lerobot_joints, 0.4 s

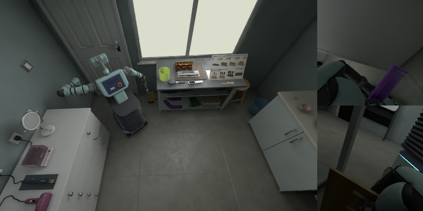R joints 30 47 -51 37 110 -90 -128, 163 -505 240, -36 -25 -90, -79 59 16, 0, tips 13 35 104, 15 46 106, 3 47 106. L joints 67 100 -50 125 148 -116 -124, 412 350 634, 6 -24 -97, 91 -38 15, 0, tips 13 -31 104, 18 -41 105, 3 -42 105. Torso joints 9. Base. Camera -1147 208 1996, 47 -32 -82, -61 -80 -4
{"right_j1.pos": 30.0, "right_j2.pos": 47.1, "right_j3.pos": -51.1, "right_j4.pos": 36.6, "right_j5.pos": 109.6, "right_j6.pos": -90.3, "right_j7.pos": -127.7, "right_grip.pos": 0, "right_thumb_x.pos": 13.0, "right_thumb_y.pos": 34.6, "right_thumb_z.pos": 104.1, "right_index_x.pos": 15.0, "right_index_y.pos": 46.4, "right_index_z.pos": 105.7, "right_middle_x.pos": 2.6, "right_middle_y.pos": 46.8, "right_middle_z.pos": 105.5, "left_j1.pos": 67.3, "left_j2.pos": 100.4, "left_j3.pos": -50.3, "left_j4.pos": 124.6, "left_j5.pos": 147.7, "left_j6.pos": -116.5, "left_j7.pos": -124.2, "left_grip.pos": 0, "left_thumb_x.pos": 12.7, "left_thumb_y.pos": -31.3, "left_thumb_z.pos": 104.4, "left_index_x.pos": 18.3, "left_index_y.pos": -41.5, "left_index_z.pos": 105.3, "left_middle_x.pos": 2.7, "left_middle_y.pos": -42.3, "left_middle_z.pos": 105.1, "t1.pos": 9.4, "forward.pos": 0.0, "left.pos": 0.0, "turn_left.pos": 0.0}

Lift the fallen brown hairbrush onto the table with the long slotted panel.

{"right_j1.pos": 25.1, "right_j2.pos": 51.1, "right_j3.pos": -51.3, "right_j4.pos": 48.5, "right_j5.pos": 106.1, "right_j6.pos": -83.6, "right_j7.pos": -122.7, "right_grip.pos": 0, "right_thumb_x.pos": 13.1, "right_thumb_y.pos": 51.6, "right_thumb_z.pos": 97.1, "right_index_x.pos": 17.1, "right_index_y.pos": 33.2, "right_index_z.pos": 100.3, "right_middle_x.pos": 3.6, "right_middle_y.pos": 38.9, "right_middle_z.pos": 101.5, "left_j1.pos": 67.4, "left_j2.pos": 100.4, "left_j3.pos": -50.3, "left_j4.pos": 124.6, "left_j5.pos": 147.8, "left_j6.pos": -116.6, "left_j7.pos": -124.1, "left_grip.pos": 0, "left_thumb_x.pos": 14.3, "left_thumb_y.pos": -44.0, "left_thumb_z.pos": 100.1, "left_index_x.pos": 17.4, "left_index_y.pos": -36.2, "left_index_z.pos": 103.7, "left_middle_x.pos": 3.3, "left_middle_y.pos": -38.6, "left_middle_z.pos": 103.2, "t1.pos": 9.2, "forward.pos": -0.1, "left.pos": 0.0, "turn_left.pos": 0.0}
